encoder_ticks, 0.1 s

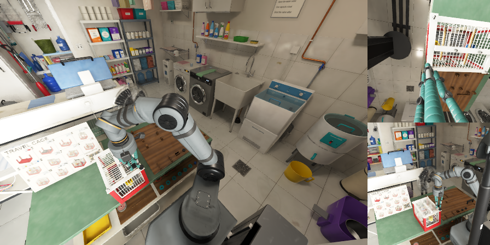R joints 58 -100 24 93 -22 75 -119, 420 114 265, 0 -1 -100, 64 77 -1, 23. Torso joints 846. Base. Camera 6 117 847, 59 -47 -66, -62 -78 0
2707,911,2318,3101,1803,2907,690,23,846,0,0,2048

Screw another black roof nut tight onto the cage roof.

2704,909,2319,3100,1802,2908,695,0,846,0,2,2048
